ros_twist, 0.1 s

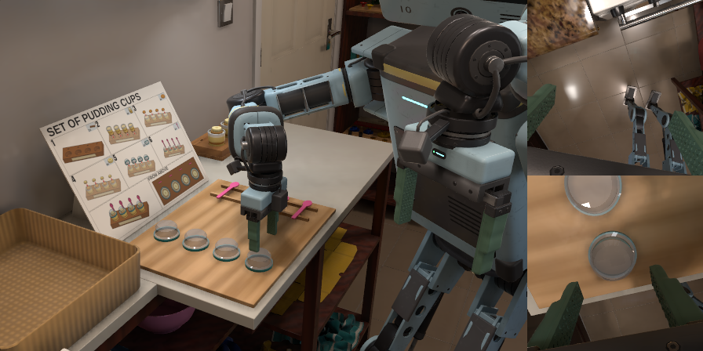R 446 -126 941, 0 -1 -100, -86 -51 1, 66. L 507 363 1224, 0 0 -100, 0 -100 0, 110. Base. Camera 970 736 1560, -47 -77 -43, -86 51 2

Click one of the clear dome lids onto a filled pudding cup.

right_twist: {linear: {x: 0.000, y: 0.000, z: 0.000}, angular: {x: 0.00, y: 0.00, z: 0.00}}
right_gripper: {position: 0.066}
left_twist: {linear: {x: 0.000, y: 0.000, z: 0.000}, angular: {x: 0.00, y: 0.00, z: 0.00}}
left_gripper: {position: 0.110}
cmd_vel: {linear: {x: 0.000, y: 0.000}, angular: {z: 0.00}}
